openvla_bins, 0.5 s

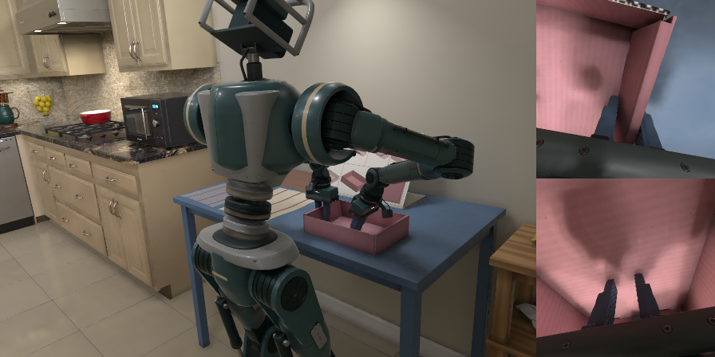R 289 166 1372, -22 81 54, -71 24 -66, 26. L 195 143 1462, 9 96 25, -69 -13 71, 21. Base. Camera 1374, -7 -96 -28

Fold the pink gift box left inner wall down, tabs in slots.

128 128 128 128 128 129 59 126 127 130 132 126 132 17 128 128 128
